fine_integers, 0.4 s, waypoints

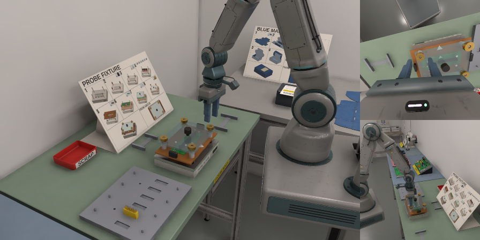R 374 -139 152, 0 1 -100, 36 93 1, 42. Base. Camera 203 920 725, 23 -84 -48, -96 -26 0
37375,-13899,15237,-5769,-30854,-115,4200,0,0,0

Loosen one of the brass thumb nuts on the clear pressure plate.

37316,-13913,13775,-8580,-30240,5,4200,-2,0,0
